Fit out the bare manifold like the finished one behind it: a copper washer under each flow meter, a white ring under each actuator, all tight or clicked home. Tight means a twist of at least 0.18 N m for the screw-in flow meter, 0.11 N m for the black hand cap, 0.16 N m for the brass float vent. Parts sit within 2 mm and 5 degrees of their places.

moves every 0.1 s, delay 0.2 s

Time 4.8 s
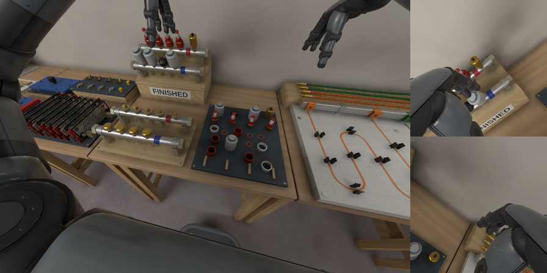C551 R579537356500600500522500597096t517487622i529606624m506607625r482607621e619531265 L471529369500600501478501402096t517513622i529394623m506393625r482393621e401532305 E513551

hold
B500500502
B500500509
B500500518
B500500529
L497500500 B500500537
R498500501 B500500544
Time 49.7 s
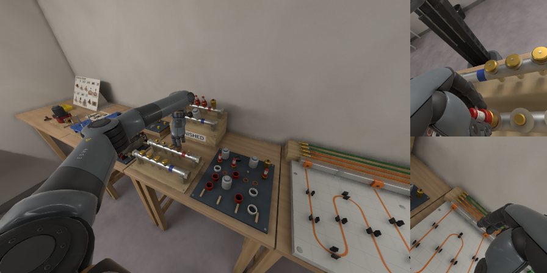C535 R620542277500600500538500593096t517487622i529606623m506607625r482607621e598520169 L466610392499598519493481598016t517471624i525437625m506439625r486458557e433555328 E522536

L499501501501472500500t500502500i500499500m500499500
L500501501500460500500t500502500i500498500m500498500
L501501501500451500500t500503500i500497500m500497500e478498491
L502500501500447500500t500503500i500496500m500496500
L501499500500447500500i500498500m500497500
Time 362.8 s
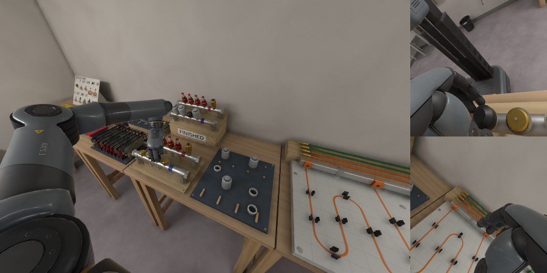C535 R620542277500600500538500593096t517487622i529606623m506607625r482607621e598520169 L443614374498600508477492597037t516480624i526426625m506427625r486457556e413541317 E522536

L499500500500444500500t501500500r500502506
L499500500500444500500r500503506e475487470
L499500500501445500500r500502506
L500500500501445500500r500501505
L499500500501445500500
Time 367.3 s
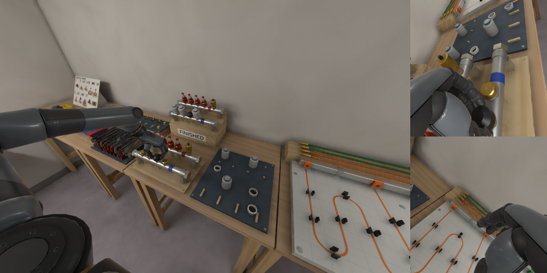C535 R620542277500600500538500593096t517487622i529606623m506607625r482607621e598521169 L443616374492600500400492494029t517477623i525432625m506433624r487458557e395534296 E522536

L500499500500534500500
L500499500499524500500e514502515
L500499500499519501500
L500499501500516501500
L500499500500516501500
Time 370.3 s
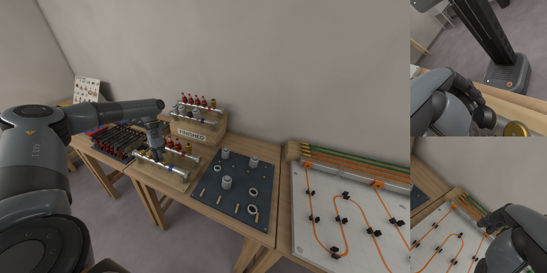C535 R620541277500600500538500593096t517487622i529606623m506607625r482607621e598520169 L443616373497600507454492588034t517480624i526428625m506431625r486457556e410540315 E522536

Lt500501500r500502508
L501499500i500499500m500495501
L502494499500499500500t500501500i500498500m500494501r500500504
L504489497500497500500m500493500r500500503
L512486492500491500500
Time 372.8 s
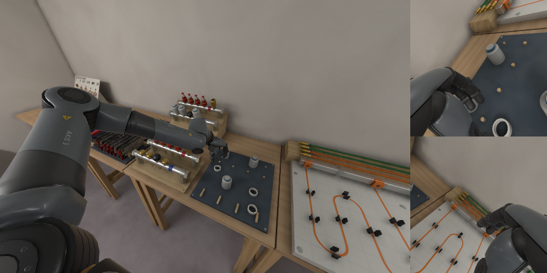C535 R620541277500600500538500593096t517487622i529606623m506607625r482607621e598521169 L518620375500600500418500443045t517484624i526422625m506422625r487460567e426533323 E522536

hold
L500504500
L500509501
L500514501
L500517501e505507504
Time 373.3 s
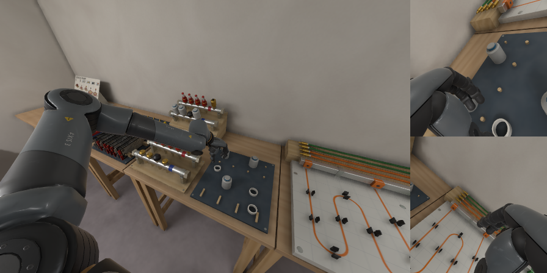C535 R620541277500600500538500593096t517487622i529606623m506607625r482607621e598521169 L518621376500600500418500442045t517484624i526422625m506422625r487460567e426535323 E522536

L500521501
L500524500
L500522500
L500519500
L500514500
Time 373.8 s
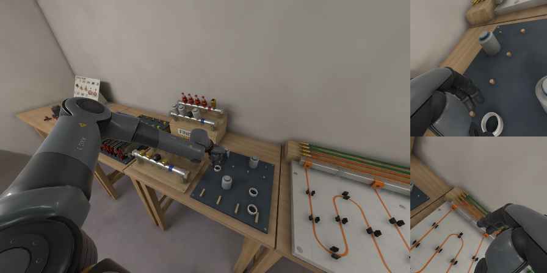C535 R620542277500600500538500593096t517487622i529606623m506607625r482607621e598520169 L518632376500600500418500442045t517484624i526422625m506422625r487460567e428540325 E522536

L500510500
L500505500
hold
hold
L500500500500501500500t500497500i500504500m500503500
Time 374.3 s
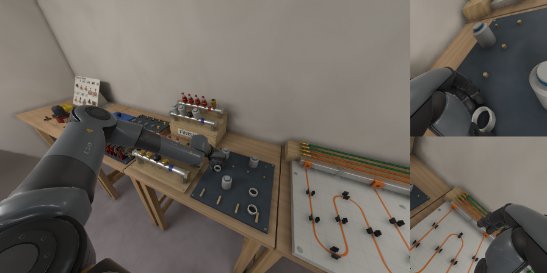C535 R620542277500600500538500593096t517487622i529606623m506607625r482607621e598520169 L518638376500600500418500442045t517484624i526422625m506422625r487460567e429546326 E522536

Lt500495500i499506500m500505500
Lt500495500i499506500m500505500
Lt500495500i499507500m500505500
Lt500496500i499507500m500505500
Lt500496500i499507499m500505500
Lt500501500i500502499m500505500
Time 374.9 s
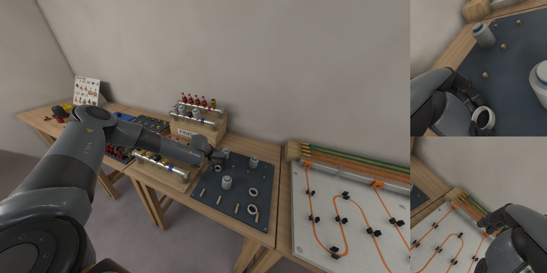C535 R620542277500600500538500593096t517487622i529606623m506607625r482607621e598520169 L519638376500600500418500443035t517479624i526429625m506428625r487460567e429546327 E522536

Lm500502500
Lt501492498i500505499m500501499r500500499
Lt501486498i499508499m500503499r500500497
Lt501486498
Lt501488498m500504499r500500497
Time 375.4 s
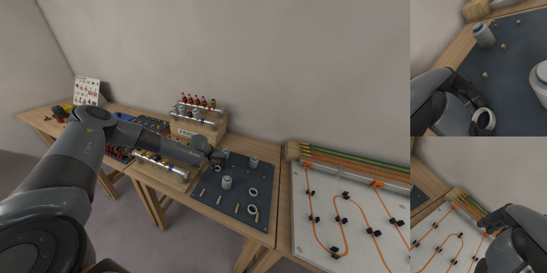C535 R620542277500600500538500593096t517487622i529606623m506607625r482607621e598520169 L518638376500600500418500443032t517480624i525432625m506432625r487460567e429546327 E522536

L500499500r500500497
L500494500i499508498r500500497
L499486500500499500500t501488498r500500497
L498477500
L496469499500498500500m500505498r500499497
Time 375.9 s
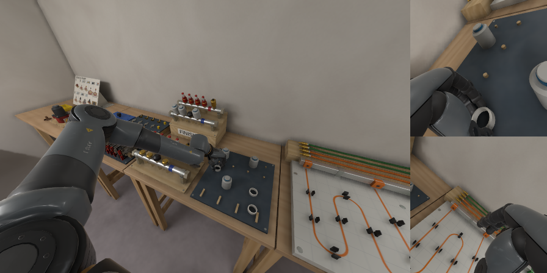C535 R620542277500600500538500593096t517487622i529606623m506607625r482607621e598520169 L519637376500600500418500443030t516478624i525432625m506432625r487460562e429545326 E522536

L489462498500496500500e487475489
L480458497500494500500t502487497i499509498r500499498e481473484
L470460496500492501500t502486497r500499498
L462463495499491501500t502485496m500505498
L456470494499491500500t502484496i499510497m500506498r500499499
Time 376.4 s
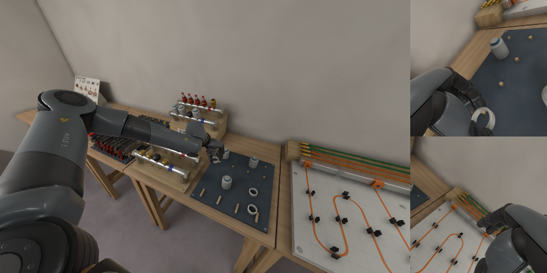C535 R620542277500600500538500593096t517487622i529606623m506607625r482607621e598520169 L513619375500600501422501438030t516478624i525432625m506432624r487459558e422533321 E522536

L452475494500491500500
L449481494500491500500
L448486494499491500500
L446492494499491501500
L447497494499491501500
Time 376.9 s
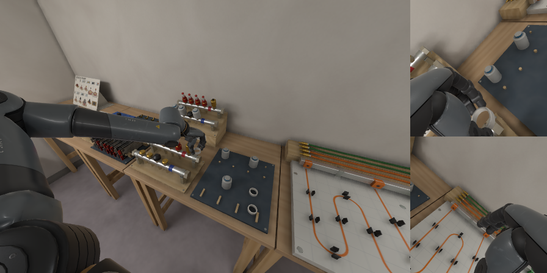C535 R620541277500600500538500593096t517487622i529606623m506607625r482607621e598521169 L489603372501600501434501425029t517478623i525432625m506432624r486457556e402529303 E522536

L449504494499491501500
L454510494500491501500
L463517495500491500500
L474521497500492500500
L486519499499494501500
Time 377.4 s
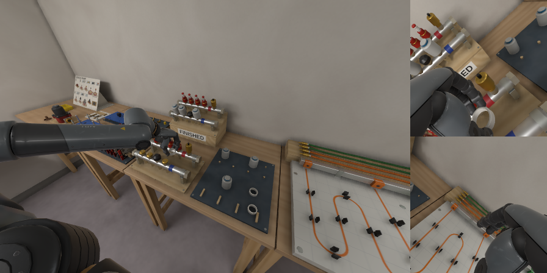C535 R620541277500600500538500593096t517487622i529606623m506607625r482607621e599521169 L461603369500600500448500415029t517478623i525432625m506432624r486457556e389533283 E522536

L494515500
L498509500500499500500
L500503499
hold
hold
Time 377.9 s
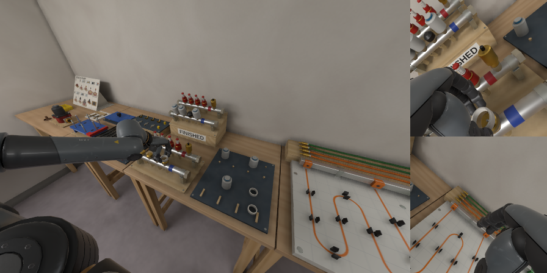C535 R620541277500600500538500593096t517487622i529606623m506607625r482607621e598520169 L453612368500600500456500410029t517478623i525432625m506432624r486457556e388533280 E522536

hold
L501502501
L501503501
L501504500
L501505500
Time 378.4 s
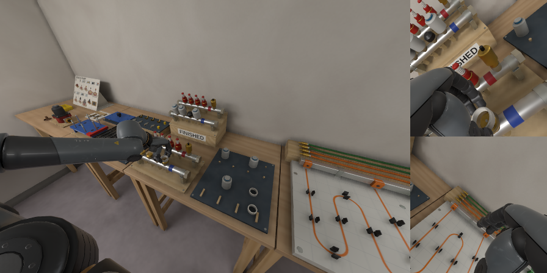C535 R620541277500600500538500593096t517487622i529606623m506607625r482607621e598520169 L454612368500600500456500410029t517478623i525432625m506432624r486457556e388533281 E522536

L500505500
L500504500
L500504500
L500505499
hold
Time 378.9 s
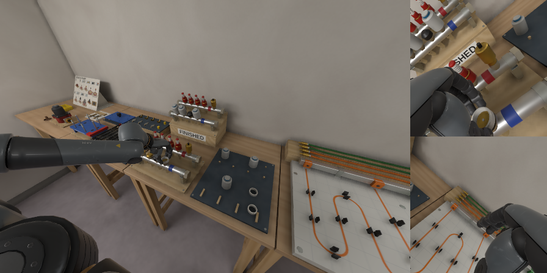C535 R620541277500600500538500593096t517487622i529606623m506607625r482607621e598521169 L454615368500600500456500410029t517478623i525432625m506432624r486457556e389533282 E522536

L500500500
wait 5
Lt501486497i499508498m500505498
Lt501494499i500504499m500502499
Lt500501500i500499500m500499500
Lt500501500
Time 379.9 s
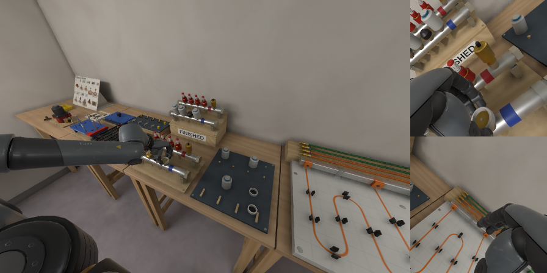C535 R620541277500600500538500593096t517487622i529606623m506607625r482607621e598520169 L454615368500600500456500410029t516478623i525432625m506432624r486457556e389533282 E522536

Lt500501500i500498500m500498500
Lt500502500i500498500m500498500
Lt500502500i500497500m500497500
Lt500502500i500498500m500498500
L500499500i500496500m500497500r500502504
L501493500t500506500i501492500m500492500r500501505
L502486500i501492500m500492500r500501505
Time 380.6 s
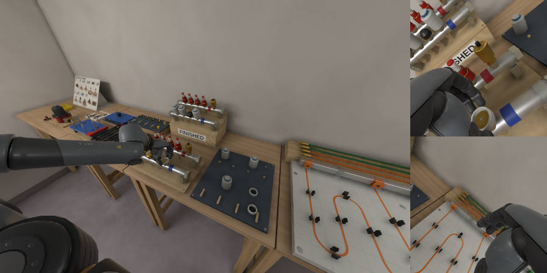C535 R620541277500600500538500593096t517487622i529606623m506607625r482607621e598520169 L454616368500600500456500410037t516482623i526428625m506428624r486457556e389533282 E522536

L505479502t501504500r500501506
L511474505r500501505
L522472509
L532474513r500500502
L540479517
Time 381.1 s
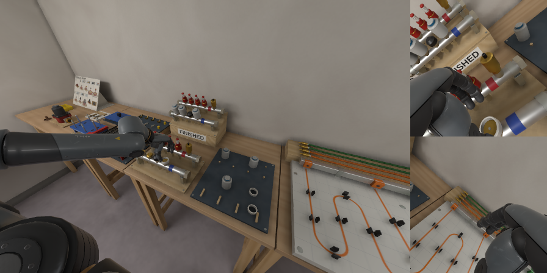C535 R620541277500600500538500593096t517487622i529606623m506607625r482607621e599520169 L457607369500600500456500410051t517487623i527420625m506420624r487460565e389533282 E522536

L545487520
L549493521
L550498521501499500500
L548503520e535495537
L548506519
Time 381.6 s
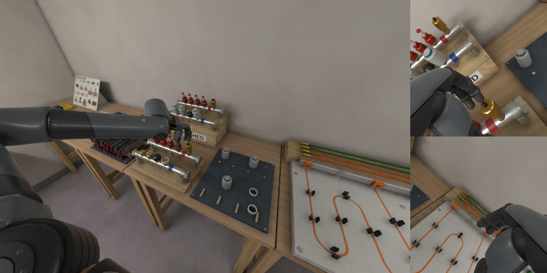C535 R620541277500600500538500593096t517487622i529606623m506607625r482607621e598520169 L479597378500600499456499410051t517487623i527419625m506420624r487460567e399530300 E522536

L549508520
L547511520
L547514520
L546516520e545509523
L543518519
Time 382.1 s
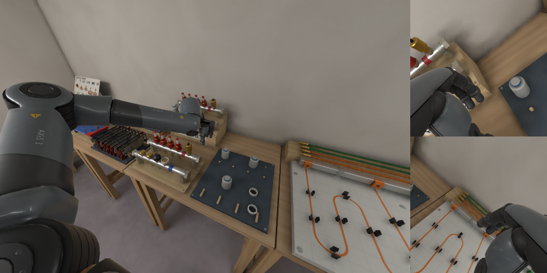C535 R620541277500600500538500593096t517487622i529606623m506607625r482607621e598520169 L505601389499600500456499410051t517487623i527419625m506420624r487460567e421530319 E522536

L540519517
L531521513
L522521510
L511519506
L503516502
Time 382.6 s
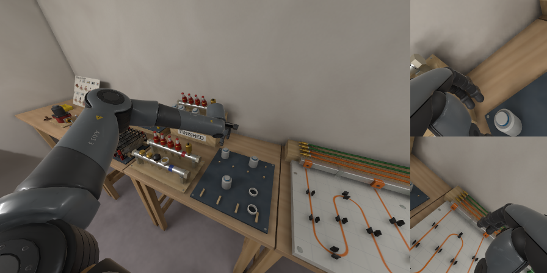C535 R620541277500600500538500593096t517487622i529606623m506607625r482607621e598520169 L528611399500600499457499410051t517487623i527419625m506420624r487460567e444537329 E522536

L499508501
hold
hold
hold
L500505500
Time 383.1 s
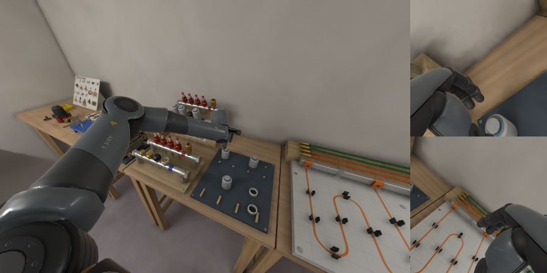C535 R620541277500600500538500593096t517487622i529606623m506607625r482607621e598520169 L532617401500600500457500410051t517487623i527419625m506420624r487460567e448542331 E522536

L499510499
L499515499e503504501
L500519499500501500500
L500520500
L499520500
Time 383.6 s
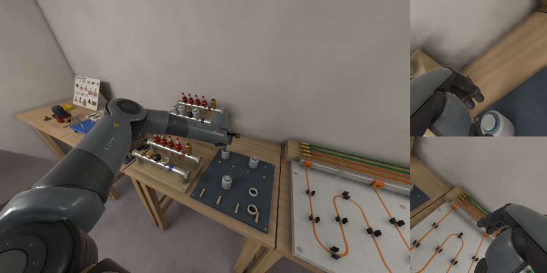C535 R620542277500600500538500593096t517487622i529606623m506607625r482607621e598521169 L531622400500600500456500410051t517487623i527419625m506420624r487460567e449543331 E522536

L500516500
L500511500
L500505499
L500502499
hold
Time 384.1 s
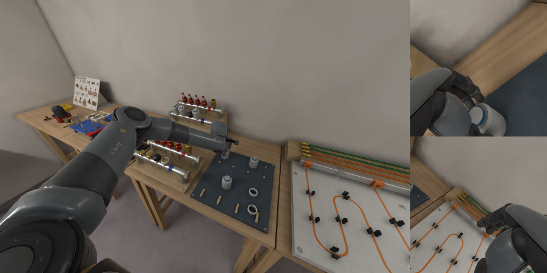C535 R620542277500600500538500593096t517487622i529606623m506607625r482607621e598520169 L531631400500600500456500410051t517487623i527419625m506420624r487460567e450548331 E522536

hold
Lt500495500i500505499m500504500
hold
Lt500495500i500505500m500504500
Lt500496500i500504500m500504500
Lt500496500i500504500m500504500
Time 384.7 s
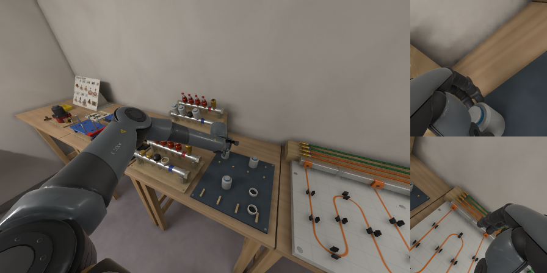C535 R620542277500600500538500593096t517487622i529606623m506607625r482607621e598520169 L532631400500600500456500410044t517484624i526424624m506423624r487460567e450549331 E522536

Lt499500500i500504500m500504500
Lt500497500i500501500m500501500
Lt501489498i500504499m500504499r500500498
Lt502480496i499507499m500507498r500500497
Lt502479495i499509498m500509497
L500499500t502479495i499511498m500510497r500500497
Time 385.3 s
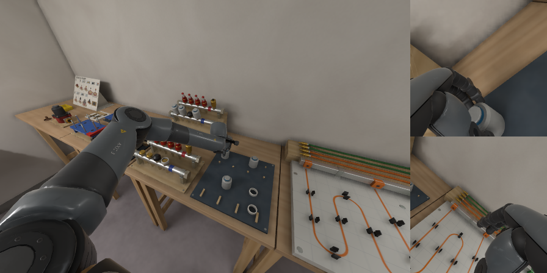C535 R620542277500600500538500593096t517487622i529606623m506607625r482607621e598520169 L531631400500600500456500410039t517482624i526427624m506426624r487460566e450549331 E522536

L500493500i499512498m500511497r500500497
L499485500
L497477499r500500497
L494470497e490480497
L486463494e481474494
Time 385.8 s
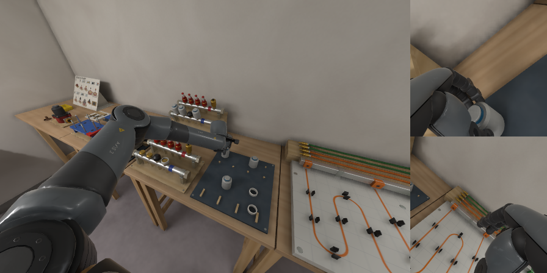C535 R620542277500600500538500593096t517487622i529606623m506607625r482607621e598520169 L531628400500600500456500410036t517480623i526427625m506427624r487460561e449547331 E522536

L479461491r500499498
L471461488
L465463486
L461466484r500499499
L458470482
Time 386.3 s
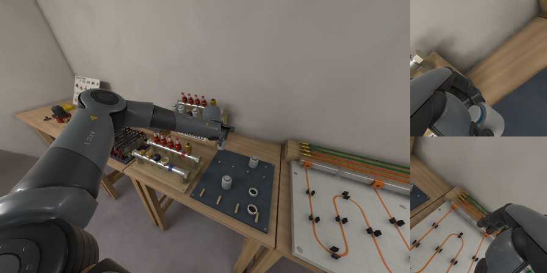C535 R620542277500600500538500593096t517487622i529606623m506607625r482607621e598520169 L522609396500600501456501410036t517480623i526427625m506427624r487459558e437535327 E522536

L456474482e460486474
L455479481e461489471
L453482480
L452485480
L451488480
